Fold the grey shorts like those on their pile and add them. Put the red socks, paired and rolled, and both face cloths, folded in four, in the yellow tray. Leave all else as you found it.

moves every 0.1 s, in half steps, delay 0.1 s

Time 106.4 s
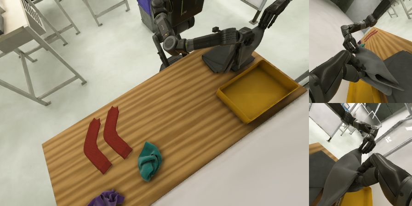C565 R606675415538592510573463558003t515529625i521546624m505548626r487548622l472548609e505669418 L640675444476592468578538550000t514465624i524453625m504452626r487453622l472451609e659667540

R518498490495506497500 L521498485496506495500
R519498492496504495500 L522496486496506495500
R519502492496504495500 L521498485496504495500
R518502490493502495500 L522498486496504495500
R518506493493500495500 L522500486495502497500
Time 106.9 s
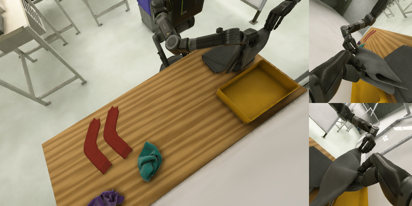C565 R612676412542591504573463557003t515529625i521546624m505548626r487548622l472548609e509669419 L647675440478591465582537545000t514465624i524453625m504452626r487453622l472451609e658666534

R516506494493500495500 L522502486495500497500
R512512495493500495500 L520504486496500495500
R507516499493500495500 L518506487495500494500
R500518503493500495500e490510498 L517510489493500495500
R492518509495500497500 L512516492492500494500
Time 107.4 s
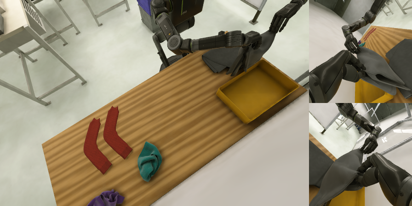C565 R615680412545589499572464559003t515529625i521546624m505548626r487548622l472548609e510671420 L653678436481590460583536542000t514465624i524453625m504452626r487453622l472451609e657666530

R488518513496500498500 L503520503493500495500
R487518516496500498500 L493522514493498495500
R487516516496500495500 L487522516495498497500e508514530
R487516516497500497500 L487520519495500497500e508508528
R487516516496500498500 L484520519
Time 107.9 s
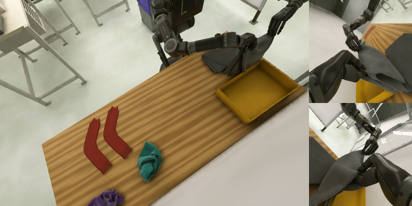C565 R613685415547588496571464560003t515529625i521546624m505548626r487548622l472548609e504676419 L652684438484588456584536541000t514465624i524453625m504452626r487453622l472451609e658670536

R486514517496500498500 L484518519496500498500
R484514519497500497500 L486518520495500497500
R486512520497500497500 L485516523495500497500
R486512520496500498500 L484514524497500497500
R483508520496500498500 L483512523497500497500
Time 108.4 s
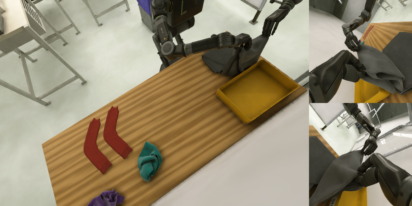C565 R610690420549587493571465562003t515529625i521546624m505548626r487548622l472548609e499680418 L648689444486587453585535540000t514465624i524453625m504452626r487453622l472451609e659674545

R483508520497500497500 L481510524496500498500
R483508520497500497500 L481510524496500498500
R489502515 L489504515
hold
hold
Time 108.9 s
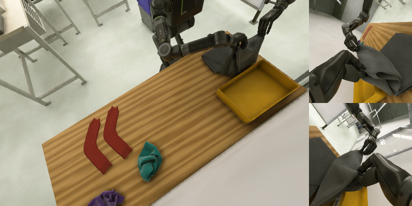C565 R608691424550586491570465562003t515529625i521546624m505548626r487548622l472548609e495682418 L645691448488586450585535539000t514465624i524453625m504452626r487453622l472451609e659675552

R497498500 L497498500
hold
hold
hold
hold
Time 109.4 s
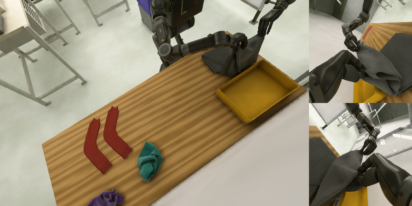C565 R608692424550586491570465562003t515529625i521546624m505548626r487548622l472548609e495682418 L645692448488586450585535539000t514465624i524453625m504452626r487453622l472451609e659675552

hold
hold
hold
hold
hold
hold
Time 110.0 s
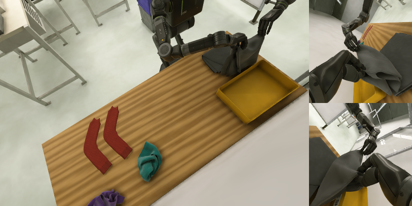C565 R608692424550586492570465562003t515529625i521546624m505548626r487548622l472548609e495682418 L645692448488586450585535539000t514465624i524453625m504452626r487453622l472451609e659675552

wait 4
R491504508 L491504511
R486512517499500498500 L486510520499500498500
R483514523 L483514523
R481514524 L483514523499502498500
R481514521497500500500 L483514523
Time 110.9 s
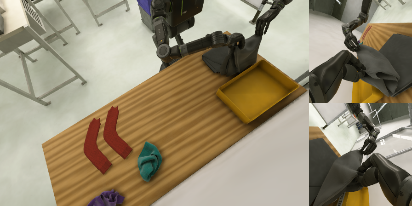C565 R605695428551586491570465562003t515529625i521546624m505548626r487548622l472548609e491684418 L643695452488586450586534538000t514465624i524453625m504452626r487453622l472451609e659676557

R483516520e482504500 L484514521499500498500
R484516521e482504500 L484514521
R484514521 L484516521
R484514521499500498500 L483516520
R483516520 L484516521497500500500
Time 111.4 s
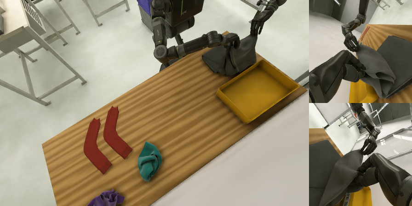C565 R601700434551585489570466563003t515529625i521546624m505548626r487548622l472548609e487686419 L639700458488585449586534538000t514465624i524453625m504452626r487453622l472451609e659676564

R481518521 L484514521
R484514521 L484514521
R484516521499498498500 L483516520
R484518519 L486516520499500498500
R483518520 L484518521
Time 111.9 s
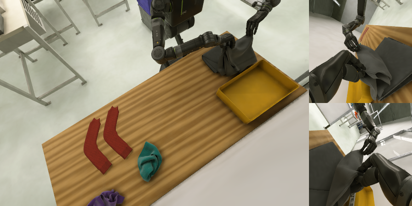C565 R597705439552585489569466564003t515529625i521546624m505548626r487548622l472548609e482690420 L635705463489585448586535538000t514465624i524453625m504452626r487453622l472451609e658676571

R484516521 L486516520
R484516521 L483516520
R484516519 L486516520
R484518519499500498500 L486518520
R484516519 L483518520
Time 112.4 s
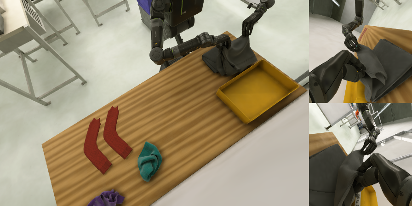C565 R594711444553584489569466564003t515529625i521546624m505548626r487548622l472548609e479693421 L632711469489585448586535538000t514465624i524453625m504452626r487453622l472451609e656675577

R483518520 L483518520499500498500
R486518520 L486516520
R486518520 L487516519
R486518520 L484518519
R484518519 L486520520
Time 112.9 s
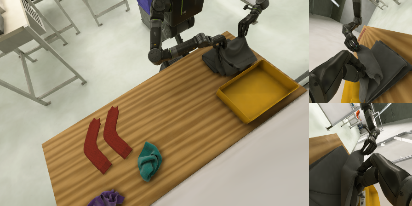C565 R590716450553584488569466564003t515529625i521546624m505548626r487548622l472548609e475696423 L628716474489584447586534538000t514465624i524453625m504452626r487453622l472451609e655673582

R484518519 L487518519499500498500
R486520517499502498500 L486518517
R486520517 L486518517
R486520517 L484520519
R486520517 L486520517
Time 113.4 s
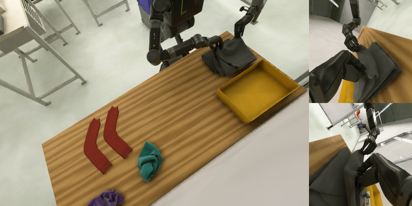C565 R587722454553584488569466564003t515529625i521546624m505548626r487548622l472548609e472700425 L625722479490584447586534537000t514465624i524453625m504452626r487453622l472451609e654671585

R486522517 L487522516
R487520516 L487522516
R487522516 L487522516
R486522514 L489522515
R488524513 L488522513
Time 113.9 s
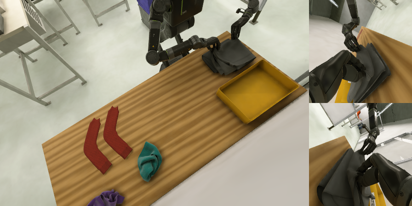C565 R585728458553584488569466564003t515530625i521546624m505548626r487548622l472548609e469704428 L623728483490584447586534537000t514465624i524453625m504452626r487453622l472451609e653670588

R489522512 L488522513
R492514509 L492512509
hold
hold
hold
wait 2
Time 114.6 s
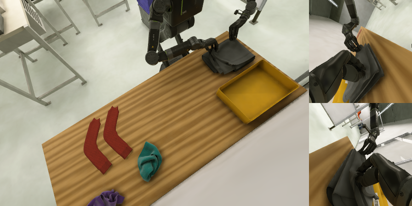C565 R583731460553584488569466564003t515530625i521546624m505548626r487548622l472548609e468705429 L621731485490584447586534537000t514465624i524453625m504452626r487453622l472451609e653670588

L499500498
hold
L499498498
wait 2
L497498500
R495500504 L495500504
R491502508 L492502509
R491504511 L491504511
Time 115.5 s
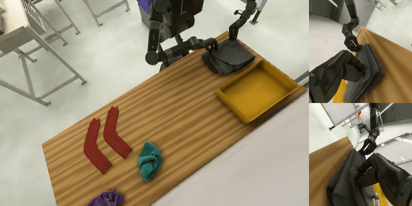C565 R583732461553584487569466564003t515530625i521546624m505548626r487548622l472548609e467706430 L621732486490584447586534537000t514465624i524453625m504452626r487453622l472451609e652670589

R491504511 L491504511
R492504509 L491504511
R492504509 L491504511
R494504508
hold
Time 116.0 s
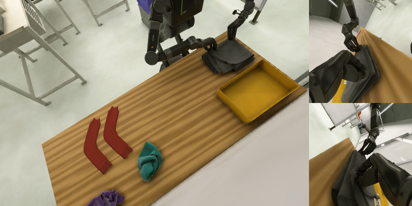C565 R581733463553584487569466564003t515530625i521546624m505548626r487548622l472548609e466707431 L619733488490584447586534537000t514465624i524453625m504452626r487453622l472451609e652669590

L498498501
hold
hold
R497500500500500506500t503528490
R496500498501502510500t502523493i499493497m500496497r500503500l499504500
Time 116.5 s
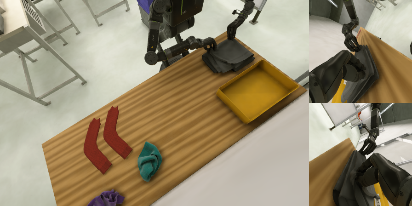C565 R581733463553584487569466564003t515530625i521546624m505548626r487548622l472548609e467707431 L619733488490584447586534537000t514465624i524453625m504452626r487453622l472451609e652668590

R495500497502504512500t501509497i500509502m499509499r500513501l499511501
R495498497501504510500t500497500i500520502m499517500r500517501l500521500
R495498497501504510500t500493500i500519500m499520501r500516500l501516500
R496498495501504510500t501490501i500517500m500515500r501510499l501509499
R496498495501504510500t501492500i500507499m500507499r501506499l501505499
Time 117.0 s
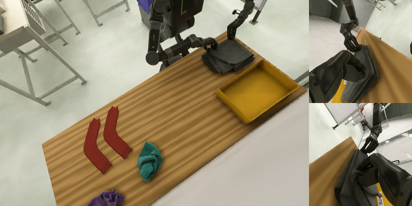C565 R580733463544589486574473561024t514527624i521565626m504567626r487565622l472568610e469706429 L619733488490584447586534537000t514465624i524453625m504452626r487453622l472451609e652668590

R496498495502504512500m500501499
R495498497502502512500t501497500m500499500r500502500
R495498497501502510500i500499500
R496498498500502506500t501501500r500499500l500499500
Rt500507499i500498499r500496500l500496500
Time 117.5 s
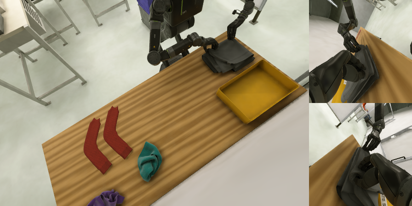C565 R579733462534593486578480559033t515521624i521569625m504570625r488570622l472571609e472705428 L619733488490584447586534537000t514465624i524453625m504452626r487453622l472451609e652668590

R499498498t501512498i500496499m500498499
Rt501511498i500496499
Rr500498500l500498500
Rt500502500i500499500m500499500r500498500
R500500500t499498501i500500501r500498500l500498500
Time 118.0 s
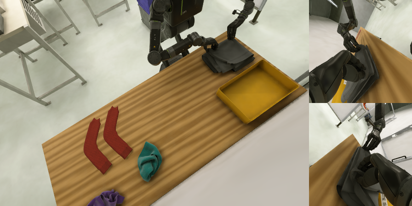C565 R579733462534593486578480559019t516533622i521565624m504568624r488565622l472567609e472705428 L619733488490584447586534537000t514465624i524453625m504452626r487453622l472451609e652668590

R502500499t499497501i500501501r500498500
Rr500498500l500498500
Rt500498501m500499501r500497500
hold
Rl500499500
R495500497500500503500l500498500
R485502492502502506500i500499500m500499500r500498500
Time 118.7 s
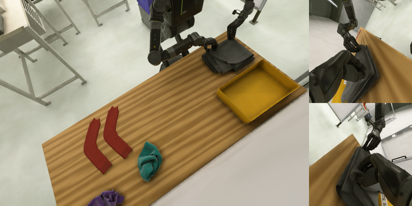C565 R579733462534593486578480559022t515529624i521566625m504566625r488562622l472564609e473705428 L619733488490584447586534537000t514465624i524453625m504452626r487453622l472451609e652668590

R478504487502502509500
R477504485502502509500e487480490
R476504484501502510500e489480491
R476502484502502512500
R476502484503502510500
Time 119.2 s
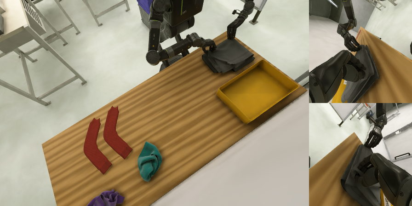C565 R573734459525596487581486557022t515529624i521566625m504567626r488561622l472562609e469701426 L619733488490584447586534537000t514465624i524453625m504452626r487453622l472451609e652668590

R477502483502502509500
R474502482502502509500t500495500i500503500m500502499r500509499l500510500
R474502482502502506500i500504500r500510499
R474502482501502504500i501504500r500511499
R476502484501500504500r500506499
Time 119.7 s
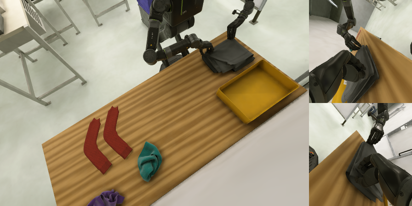C565 R567734455520597489582490556031t515525624i521571626m504571625r488570621l472571609e464698426 L619733488490584447586534537000t514465624i524453625m504452626r487453622l472451609e652668590

R476500484m500498499
R477500483503500503500i500499500r499500500
R477498485m500499500r500498500
R479494484501502504500i499499500r500496501
R481490487501502507500
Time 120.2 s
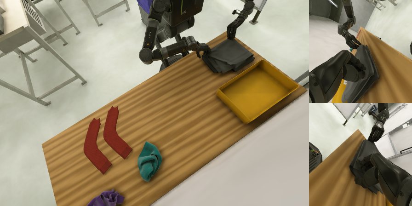C565 R561734451517598490583491556031t515524624i521570625m504569625r487573621l472572609e458695426 L619733488490584447586534537000t514465624i524453625m504452626r487453622l472451609e652668590

R484484487501500507500
R484480487502500506500r500499500
R488478489501500504500
R491478489501500504500
R492476491501500504500
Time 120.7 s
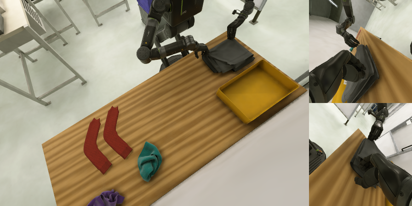C565 R557729448511599491583495555030t515524624i521570625m504569625r488570622l472572609e457691425 L619733488490584447586534537000t514465624i524453625m504452626r487453622l472451609e652668590

R492474491501500504500
R494474492
R494474492501502504500
R495472494
R498472494500500503500
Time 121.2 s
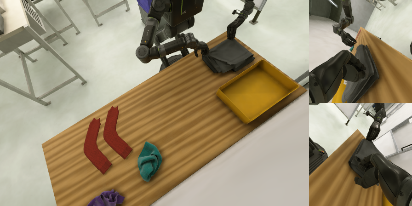C565 R555722446508599492584498555030t515524624i521570625m504569625r488570622l472572609e457687423 L619733488490584447586534537000t514465624i524453625m504452626r487453622l472451609e652668590

R499472496500500503500
R499472496501500504500
R500472494
R500478494501500502500
R499488498
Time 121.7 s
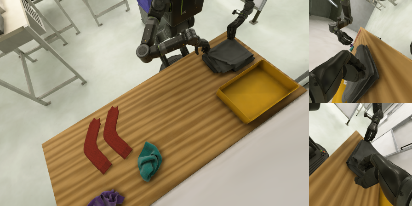C565 R555716444505600493584500555030t515524624i521570625m504569625r488570622l472572609e459684421 L619733488490584447586534537000t514465624i524453625m504452626r487453622l472451609e652668590

hold
hold
L500498500503498497500
L503498500506498498500t503484494i497506497m501501498r500496501l499496500
L504498502507498496500t502498498i498493500m500489500r500490500l498487501
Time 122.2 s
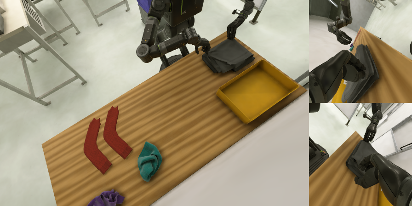C565 R555715445505600493584500555030t515524624i521570625m504569625r488570622l472572609e460684421 L619733488491585448586533538000t514465624i524453625m504452626r487453622l472451609e652668590

L504498502507496496500t501509500i498481501m500482500r499480500l499479501
L504496502507496496500t502513501i499480501m500485500r500478501l501481500
L504496502507498496500t502514501i498481499m500487500r500487500l502489499
L504498502507498496500t501511501i499491500r501494499l501495499
L503498503507496496500t501507500i499497500
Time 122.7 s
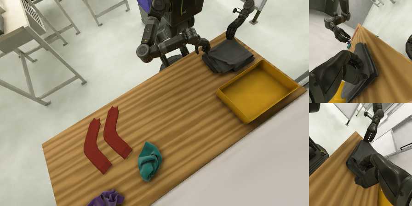C565 R555715445505600493584500555030t515524624i521570625m504569625r488570622l472572609e460684421 L621733489495589454586527543033t515478624i521429625m504431625r487430622l472428610e652667590

L501496502507498496500t500501500
L503496500507498496500t500497500i500501500
L503498500
hold
hold
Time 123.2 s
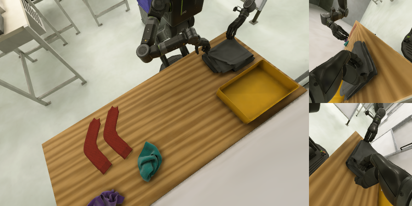C565 R555715445505600493584500555030t515524624i521570625m504569625r488570622l472572609e459684421 L622733490498591458586523546033t516478625i521430625m504430625r488429621l472427609e652667590

hold
L520486512513498500500
L540472519526494499500
L536464514528490499500
L520462504524484501500
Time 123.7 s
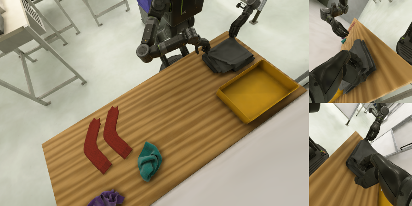C565 R555715445505600493584500555030t515524624i521570625m504569625r488570622l472572609e459684421 L628728493499596472584516552033t515477625i521430625m504430625r488429621l472427609e652665591

L509458498520476502500
L500454494518472503500
L495452494517470504500
L495452494514470504500
L498452494514470504500
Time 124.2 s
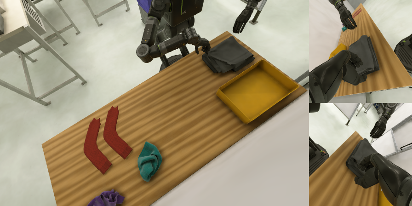C565 R555715445505600493584500555030t515524624i521570625m504569625r488570622l472572609e460684421 L629715493502599489565507575033t515477625i521430625m504430625r488429621l472427609e652664590

L499454493514470504500
L496460493514470504500
L496464493513468502500
L496468493507468502500
L495470494503466500500
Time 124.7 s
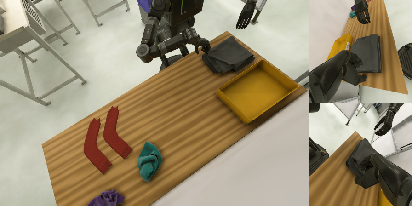C565 R555715444505600493584500555030t515524624i521570625m504569625r488570622l472572609e460684421 L629706491500600500541500591033t515477625i521430625m504430625r488429621l472427609e653664588

L493472495501466502500
L492470494500466500500
L494472492500466500500
L492474491500466500500
L491476492500466500500e508500485
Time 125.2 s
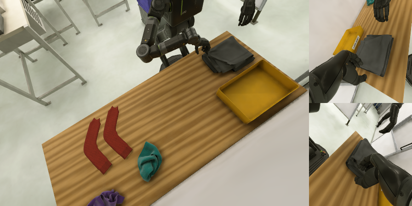C565 R555715445505600493584500555030t515524624i521570625m504569625r488570622l472572609e460684421 L627699490500600500513500599033t515477625i521430625m504430625r488429621l472427609e654665587

L491476492500466500500
L491476492500466500500
L488480492500466500500
L488480489500466500500
L488482489502468499500
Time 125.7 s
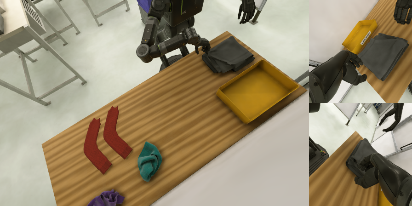C565 R555715445505600493584500555030t515524624i521570625m504569625r488570622l472572609e460684421 L625693487500600500480500598033t515477625i521430625m504430625r488429621l472427609e657667578

L488484489502466499500
L488486489500466500500
L485488489500466500500
L487490490500470500500
L492494494500480500500
